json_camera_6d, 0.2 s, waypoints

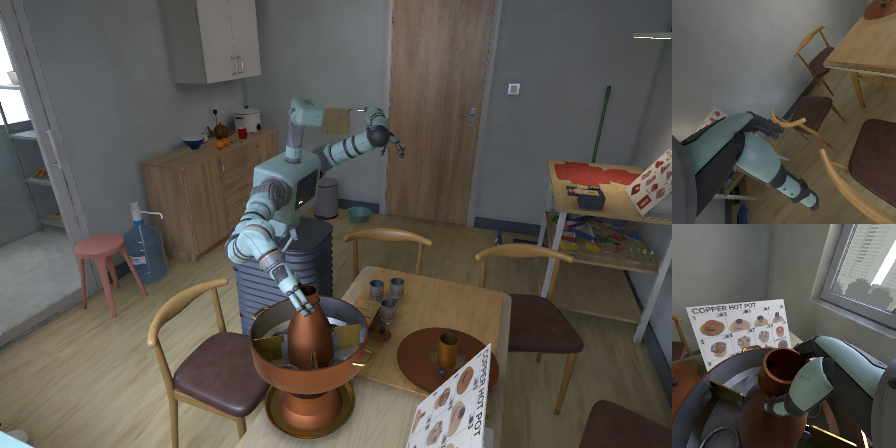R -65 187 993, 58 70 43, 16 41 -90, 47, tips 9 11 104, 17 68 105, 3 72 105. L 269 -332 1987, 2 91 42, -88 -19 43, 81, tips 13 10 103, 18 -89 104, 3 -90 105. Base. Camera 1658, -1 -91 -42
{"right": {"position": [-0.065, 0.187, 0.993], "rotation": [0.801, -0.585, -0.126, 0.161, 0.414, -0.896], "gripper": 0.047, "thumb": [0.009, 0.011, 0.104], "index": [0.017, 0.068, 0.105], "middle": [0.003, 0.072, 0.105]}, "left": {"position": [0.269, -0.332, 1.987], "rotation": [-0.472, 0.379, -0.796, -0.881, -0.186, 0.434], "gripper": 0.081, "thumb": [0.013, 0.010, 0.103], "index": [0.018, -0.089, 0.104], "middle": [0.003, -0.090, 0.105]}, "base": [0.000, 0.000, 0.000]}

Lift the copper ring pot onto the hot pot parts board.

{"right": {"position": [-0.054, 0.174, 1.004], "rotation": [0.801, -0.586, -0.124, 0.162, 0.412, -0.897], "gripper": 0.032, "thumb": [0.017, 0.053, 0.088], "index": [0.017, 0.041, 0.098], "middle": [0.004, 0.054, 0.101]}, "left": {"position": [0.268, -0.333, 1.989], "rotation": [-0.472, 0.377, -0.797, -0.881, -0.184, 0.435], "gripper": 0.081, "thumb": [0.013, 0.010, 0.103], "index": [0.018, -0.089, 0.104], "middle": [0.003, -0.090, 0.105]}, "base": [0.000, 0.000, 0.000]}
